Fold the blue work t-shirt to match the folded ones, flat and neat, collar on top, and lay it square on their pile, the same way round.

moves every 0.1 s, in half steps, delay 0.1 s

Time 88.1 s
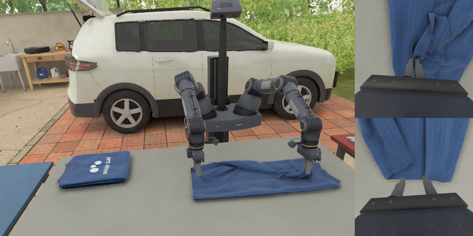C522 R516673503500600500514500401045e505579573 L640676496501599490490510599004e638592577

R536502520500484500500
R534506519500480500500
R529510517500480500497
R523512512500480500500
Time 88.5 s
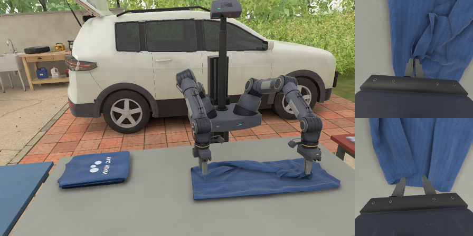C522 R523674506500600500525500403044e507577574 L640676496501599490490510599004e638592577

R519514510500482500500
R511516507500484500500
R505522507500488500500
R502528504
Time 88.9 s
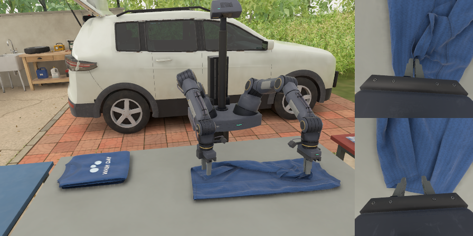C522 R526677508500600500537500407041e508578573 L640676496501599490490510599004e638592577

R500534502
R500530500500498500500
R500524502
R500510502
